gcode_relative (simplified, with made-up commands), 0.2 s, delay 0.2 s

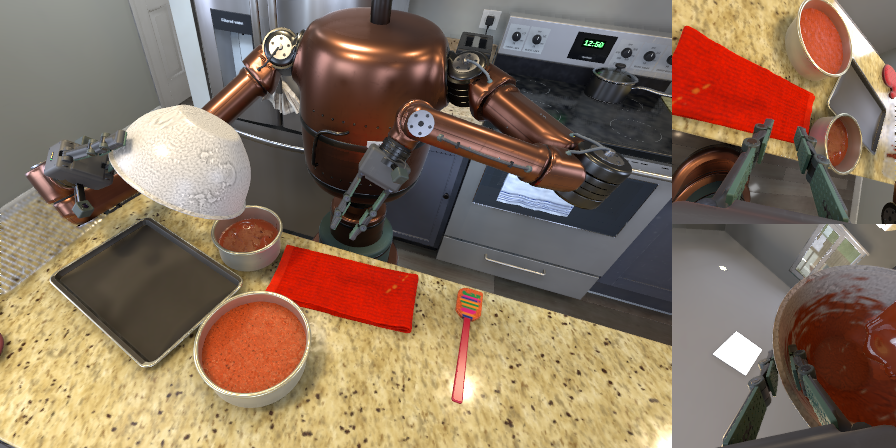R 617 -295 367, 3 86 51, -57 43 -70, 18. L 447 54 136, 43 -36 -83, 2 -91 41, 37. Camera 1029 175 712, -70 -18 -70, -28 96 4

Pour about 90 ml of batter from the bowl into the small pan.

T1 G91 G1 X-1.4 Y1.5 Z0.1 A-0.5 B-0.4 C0.4 S0.5
